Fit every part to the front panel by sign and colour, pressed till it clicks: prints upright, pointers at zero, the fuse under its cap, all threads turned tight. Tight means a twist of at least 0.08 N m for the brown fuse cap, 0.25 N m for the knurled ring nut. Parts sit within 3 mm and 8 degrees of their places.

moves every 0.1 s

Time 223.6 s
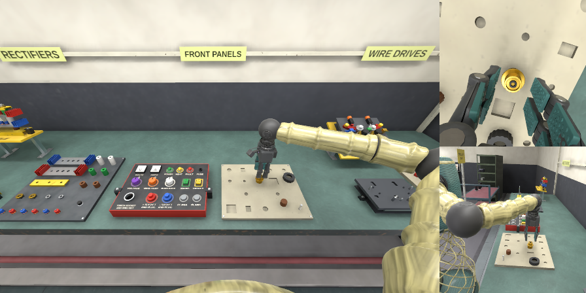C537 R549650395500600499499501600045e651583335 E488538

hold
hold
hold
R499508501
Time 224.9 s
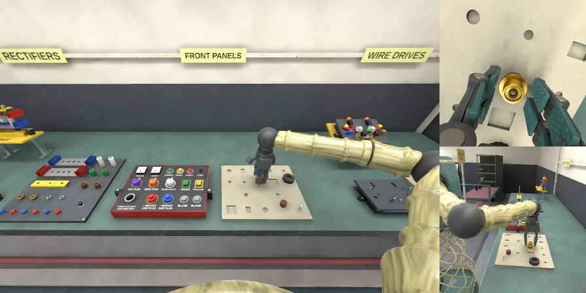C537 R550658395500600500499500600045e651585336 E488538

R499502501500500500460
R499501501500500500467
hold
hold
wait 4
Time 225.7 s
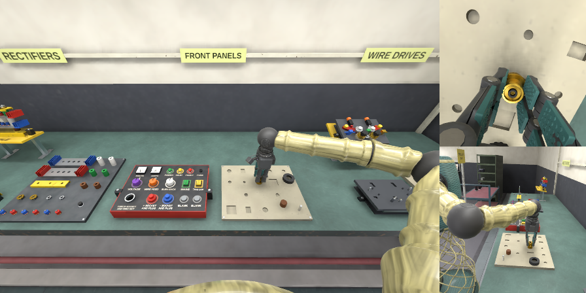C537 R550658395500600500499500600025e651585335 E488538

R499494501
R498485501e505496495
R492474499e502493498
R484469497e497490503
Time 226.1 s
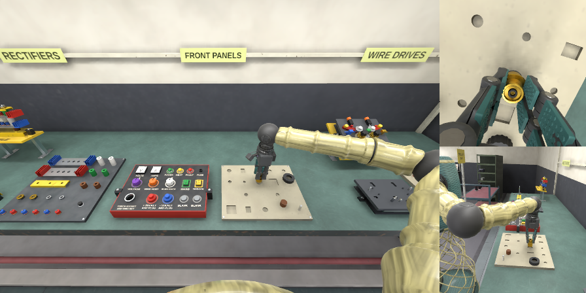C537 R548652395500600500499500600025e651584336 E488538

R469472495e489490513
R457482492e481493521
R450489491e474496526
R448493491e471495527
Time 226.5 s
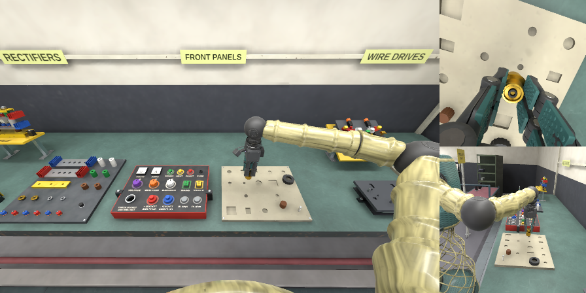C537 R532644391500600500499500600025e641584345 E488538

R447498489e469498527
R448498490e467499526
R448497490e465498526
R448497490e462497525
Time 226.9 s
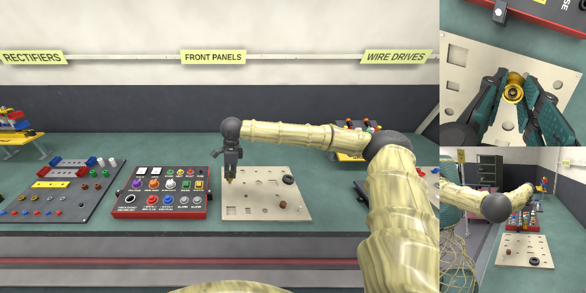C537 R509641386500600500499500600025e624582358 E488538

R448498490
R448497491e459495522
R448499489e457499521
R448498489e456498519
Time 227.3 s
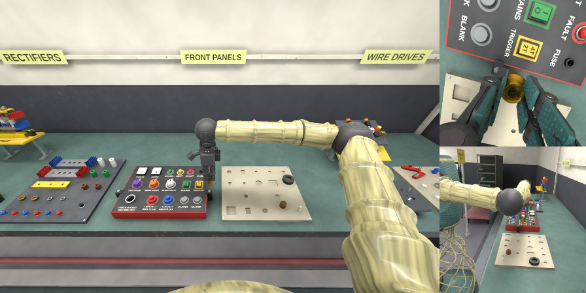C537 R486640381501600500499500600025e605582369 E488538

R448498490
R448496490e454495515
R448498490e453499513
R448498490e452497511
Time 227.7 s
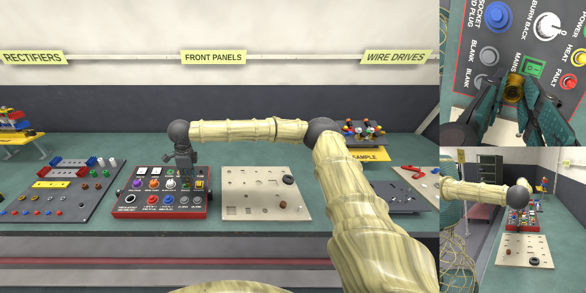C537 R463639376501600500499500600025e583582376 E488538

R448499490e451497509
R448497490e451495507
R448498490e451495505
R448497490e451494503
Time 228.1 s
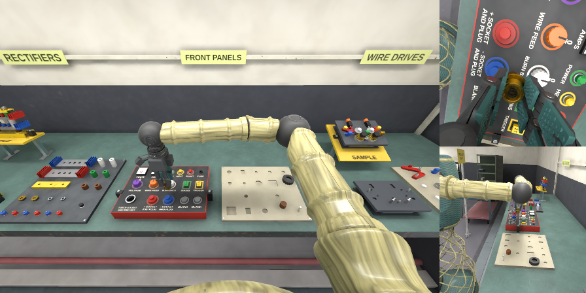C537 R440637371501600500499500600025e560581379 E488538

R448497490e450495500
R448497490e450495498
R448500490e450497496
R450503490e452498494
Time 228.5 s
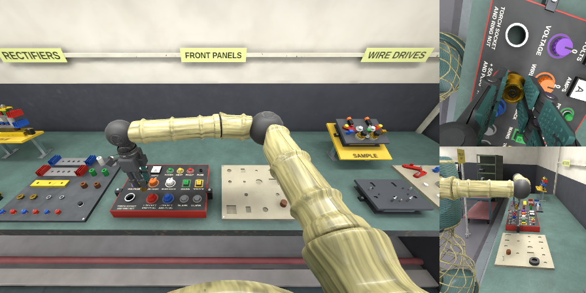C537 R417634366501600499499501600025e536579378 E488538

R457510492e460501493
R467516494e470505494
R481518498e484506496
R494518500e495506499
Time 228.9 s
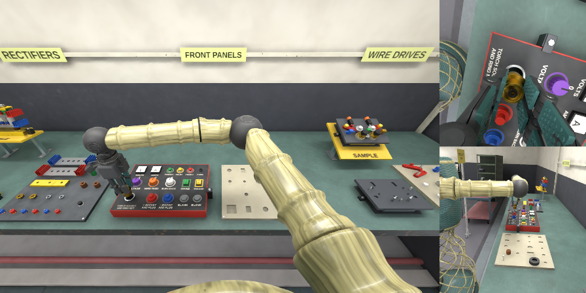C537 R403640363501600500499500600025e522582375 E488538

R500509502
R501506500
hold
hold
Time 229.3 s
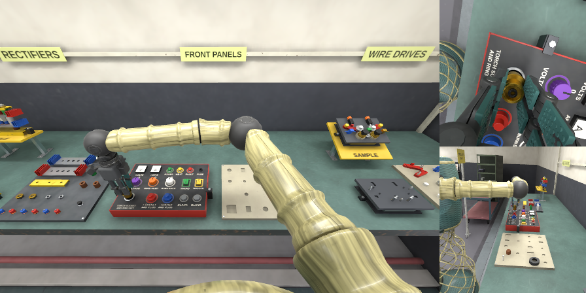C537 R402641363500600500499500600025e522582375 E488538

hold
hold
hold
R500501501
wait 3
R500503502
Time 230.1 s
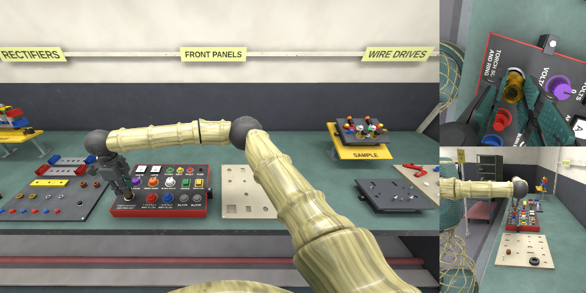C537 R403641363500600500499500600025e522582375 E488538

R500506503
R500509502
R500511501
hold
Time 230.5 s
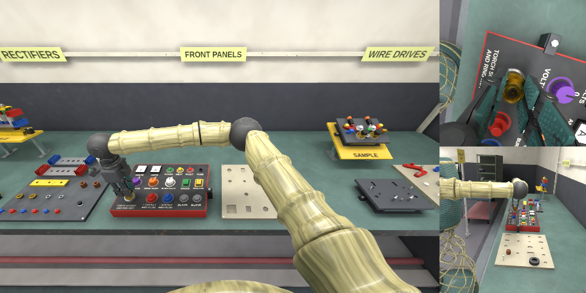C537 R403645363500600500499500600025e522583375 E488538

R500503501
hold
hold
R499509501e501504500
R499516501e500507500
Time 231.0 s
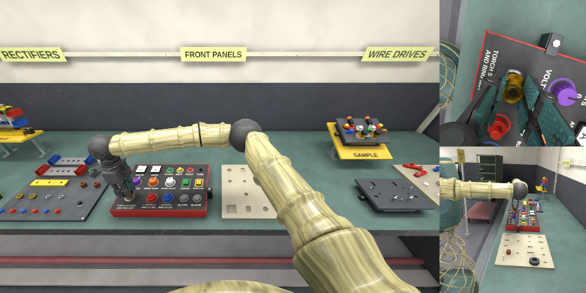C537 R403647363500600500499500600025e522584375 E488538

R500515501e501505500
R500509501
hold
hold
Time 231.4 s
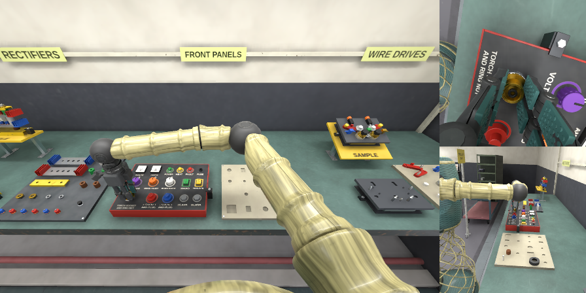C537 R403650363500600500499500600025e522586375 E488538

R499504501500500500512
hold
hold
hold
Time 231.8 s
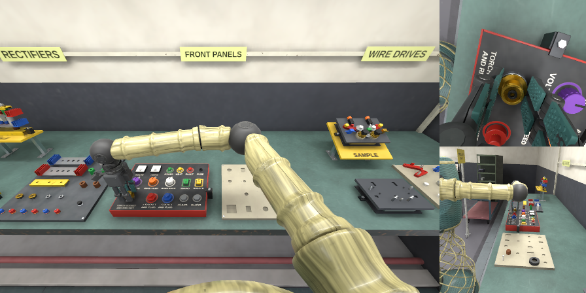C537 R403650363500600500499500600037e522586375 E488538

R500501501
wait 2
R499494501
R501485501
R510479500e512486503
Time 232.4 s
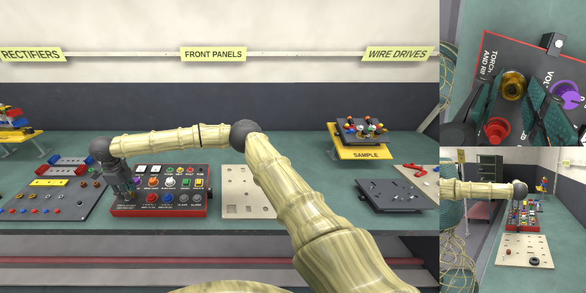C537 R403647363500600500499500600037e522584375 E488538

R522479500e523488505
R537488500e537490507
R547498499500500500493e547494508
R552502499e552497507
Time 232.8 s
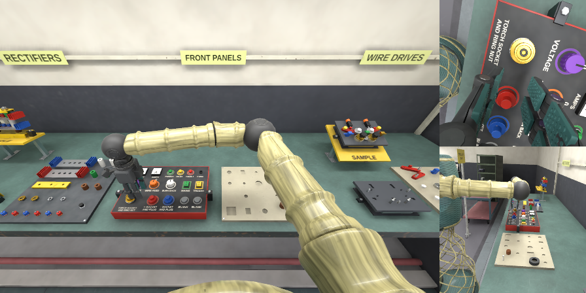C537 R418643363500600501499499600032e537584378 E488538

R553503499e552498504
R553502499e552497501
R553504498e552496499
R553507498e553500497
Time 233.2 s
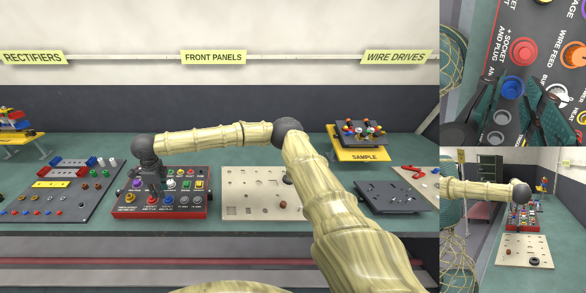C537 R441644362499600501499499600030e561583379 E488538

R553505500
R552503500e553496492
R552504498
R553505498e553498487
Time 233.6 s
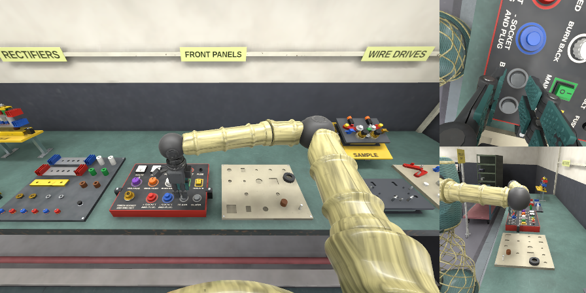C537 R465642361499600501499499600030e584581376 E488538

R553504499e554500484
R553504499e554499481
R552502499e554496478
R552504499e553497474
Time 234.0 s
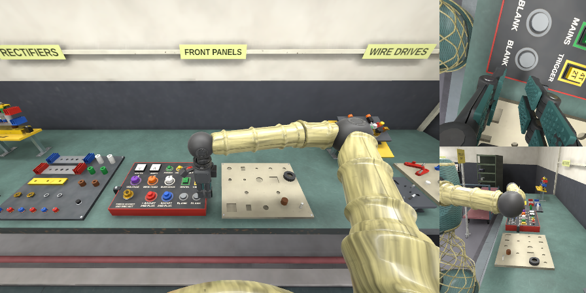C537 R488641360499600501499499600030e608579368 E488538

R553505499e553497471
R553504499e553497468
R552503499e552496464
R552505498e551497461
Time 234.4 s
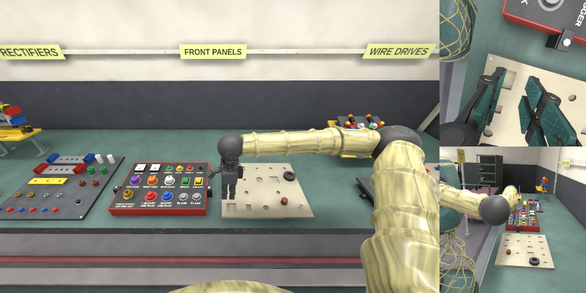C537 R512641359499600501499499600030e631578354 E488538

R552505499e549499458
R552503500
R552505498
R552504499
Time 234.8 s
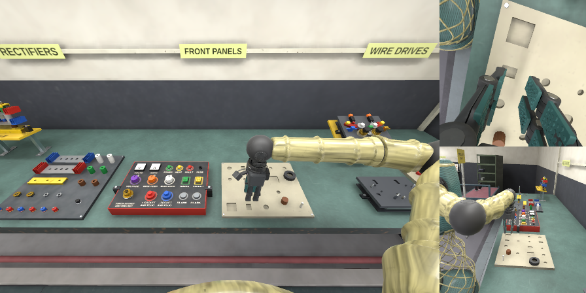C537 R535642358499600500499500600030e652577334 E488538

R552504499
R552504499
R552504498
R552504498e530496442
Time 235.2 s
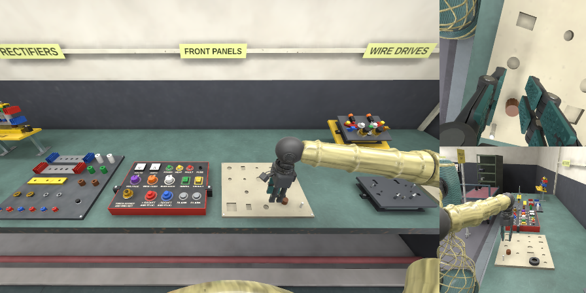C537 R559644357499600500499500600030e668577311 E488538

R551504499e526495443
R545505499e521496448
R538507499e516499456
R526507500
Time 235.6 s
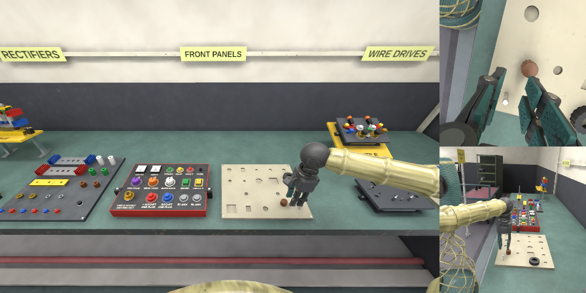C537 R579649357499600500499500600030e677579291 E488538

R515507500
R506505501
hold
hold
hold
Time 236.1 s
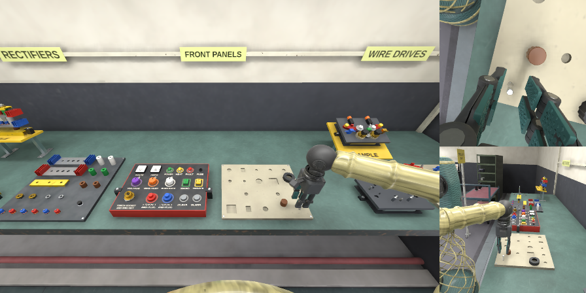C537 R583651356500600500499500600030e678580287 E488538

hold
R499500501
R498500501
hold
hold
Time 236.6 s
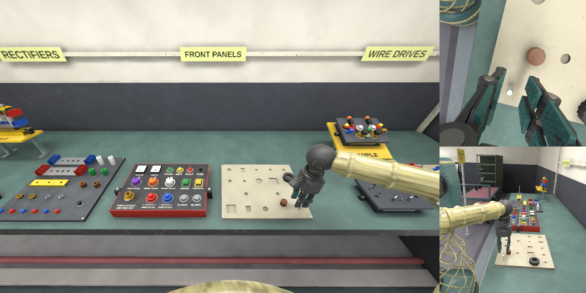C537 R583650356500600500499500600030e678580287 E488538

hold
R500513501
R500522502
R500519502
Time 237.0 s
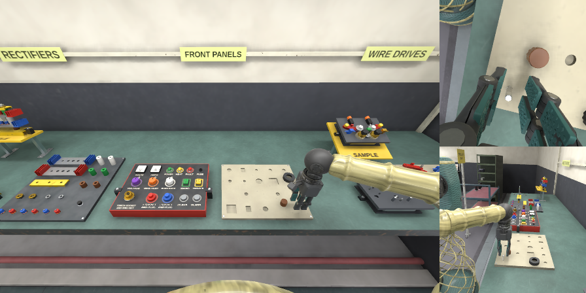C537 R583656357500600500499500600030e678580288 E488538

R499510500
R499504500
hold
hold
R499501501500500500478
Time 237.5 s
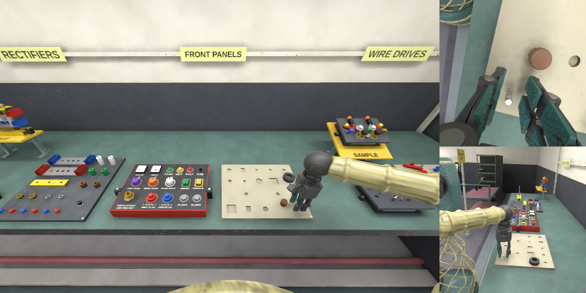C537 R583657357500600500499500600030e678580288 E488538

hold
hold
hold
hold
hold
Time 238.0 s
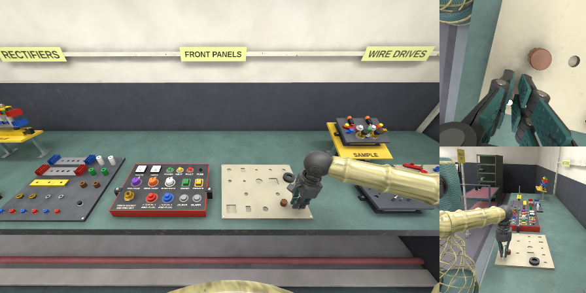C537 R583657357500600500499500600009e678580288 E488538

R499494501
R498485502
R490478505
R480475509
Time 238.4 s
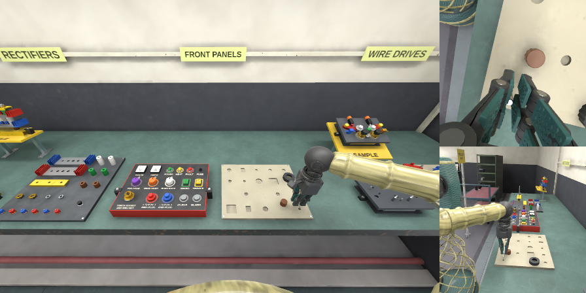C537 R581651358500600500499500600009e677579290 E488538

R466480516e488499533
R456487521e481501546
R452494523e477501551
R451497523e473500551
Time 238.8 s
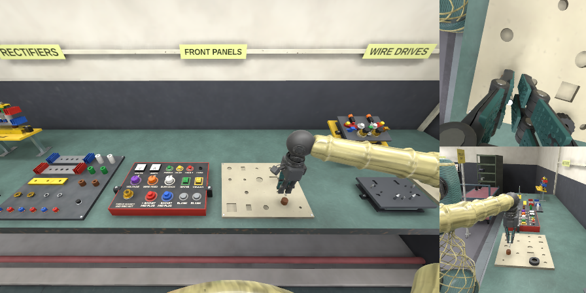C537 R564641365500600500499500600009e669576310 E488538

R450498522e471500549
R450498522e469500546
R451499522e467499544
R451499523e465499542
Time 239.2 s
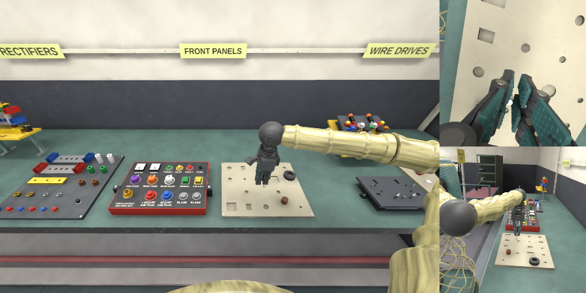C537 R542640374500600500499500600009e653577333 E488538

R451499523e464498539
R451500522e462499537
R451499523e461498534
R451499523e460497532
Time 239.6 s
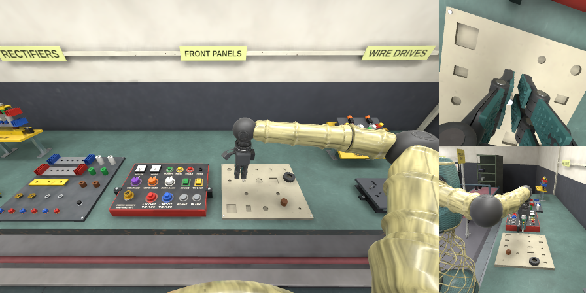C537 R520640384500600500499500600009e634577351 E488538

R451498523e459498530
R451497523e458496527
R451500522e458497525
R451500522e457499523
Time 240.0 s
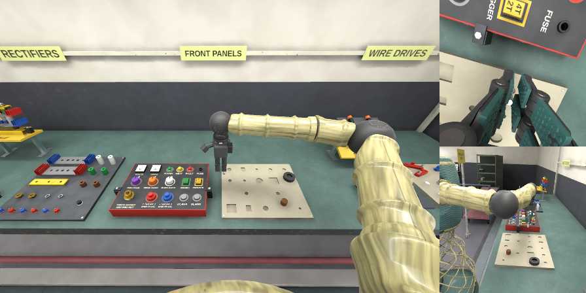C537 R499640393501600500499500600009e614578365 E488538

R451498523e456497521
R452501522e457498518
R457502520e461498514
R465504517e468498510
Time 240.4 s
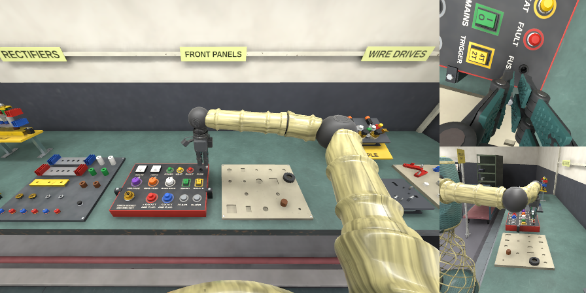C537 R478639402501600500499500600009e593578373 E488538

R477508512e481500506
R488509507
R495506504
hold
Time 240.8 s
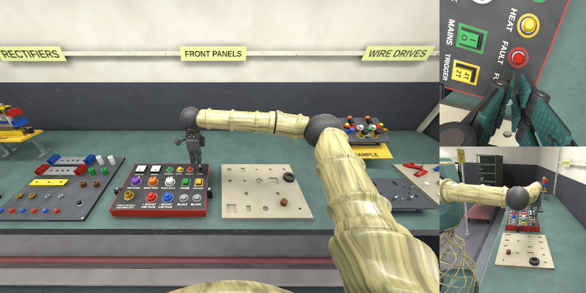C537 R471641406500600500499500600009e586579375 E488538

hold
hold
hold
R500502501
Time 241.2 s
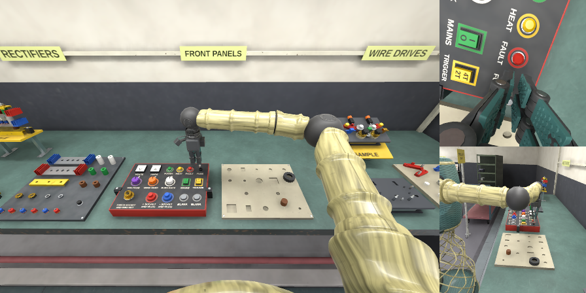C537 R471641406500600500499500600009e586579375 E488538

R500503501
R501503501
hold
hold
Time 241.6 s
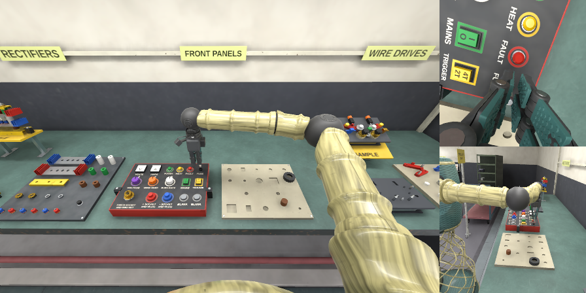C537 R471642406500600500499500600009e587579375 E488538

hold
R499504500
R499506500
R500509500
R500511501
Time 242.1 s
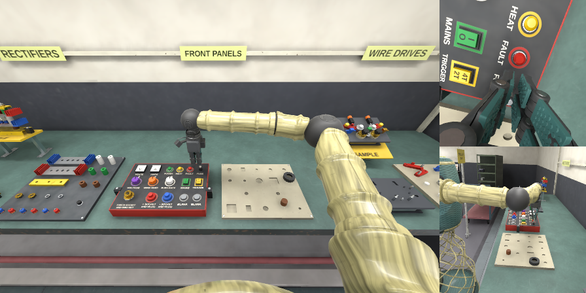C537 R472643405500600500499500600009e587580375 E488538

R499508501
R499504501
hold
hold
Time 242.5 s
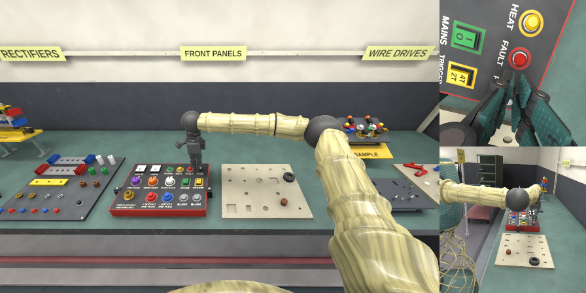C537 R471645405500600500499500600009e587580375 E488538

R500510501
R499517501e503507499
R499516501
R500511501
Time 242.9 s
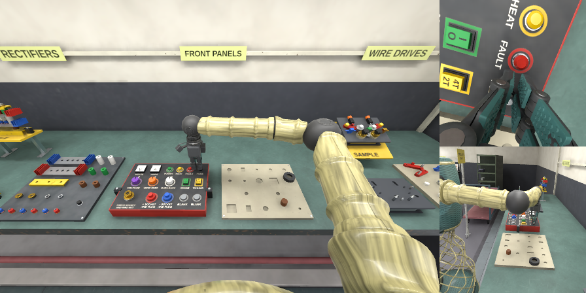C537 R471650405500600500499500600009e586583375 E488538

hold
R499503501
hold
hold
R499503501499500500513
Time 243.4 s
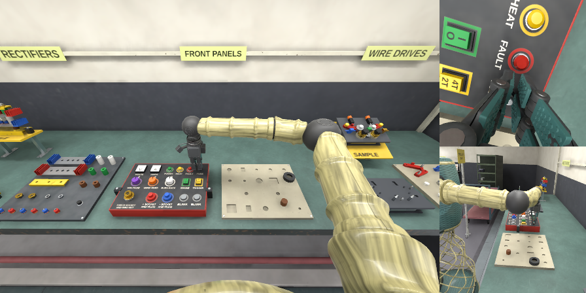C537 R471651405500600500499500600009e586583375 E488538

hold
R500503501500500500500
hold
hold
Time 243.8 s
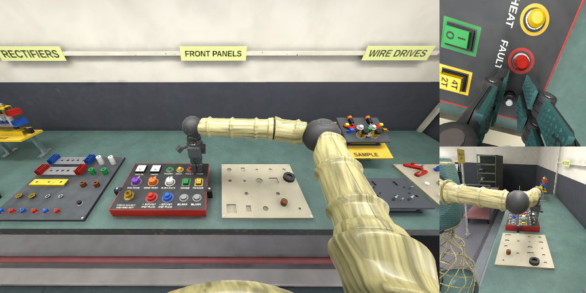C537 R472651405500600500499500600022e586584375 E488538

hold
hold
hold
hold
hold
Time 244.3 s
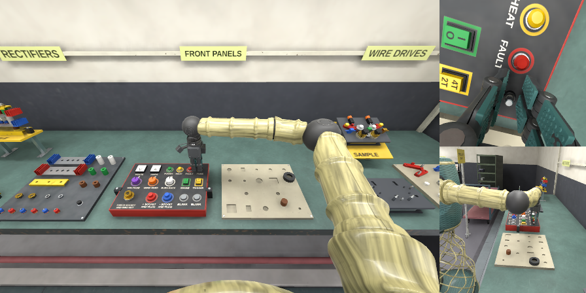C537 R472651405500600500499500600022e586584375 E488538

R500494501
R503487500500499500500
R515486494500495500500e520492494
R529491487500491500500e534495490
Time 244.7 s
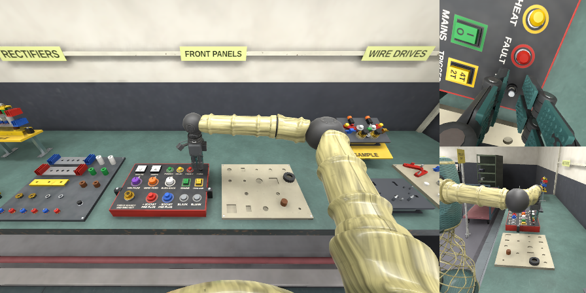C537 R475647404500600500496500600022e590583374 E488538

R539497484500488500500
R544502482499484500521e547497482
R545502481499483500500e549497479
R545505480499483499500e548498477
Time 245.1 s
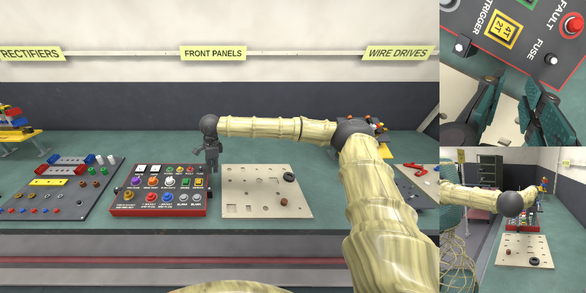C537 R493645396500600500474500597039e609580367 E488538

R546504481499483499500e547498475
R545504481499482500500e547497472
R545505480499482500500e546498470
R546504481500483499500e545497468
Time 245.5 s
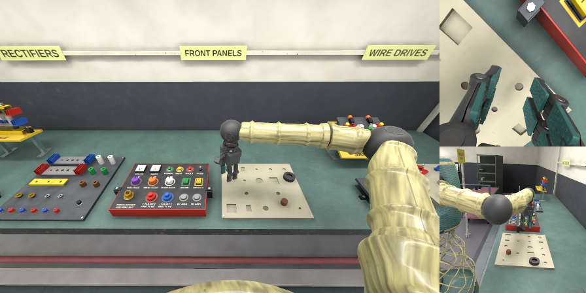C537 R513646387499600500449500586043e628579356 E488538

R546505481500483499500e544499465
R545504481499483500500e543498463
R545505481499483500500e541498460
R545505481499483499500e540498458
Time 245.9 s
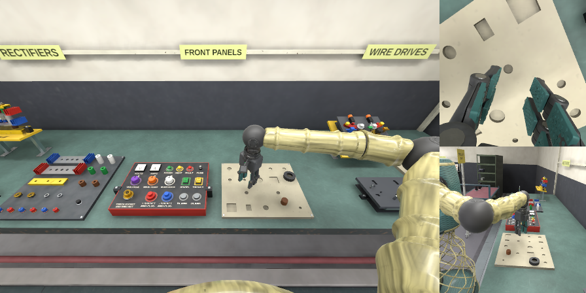C537 R534646378499600500429499570043e647579340 E488538

R545504481500483499500e538498456
R544504481500483499500e537498452
R544504481499483500500e536499450
R544505481499483500500e533498448
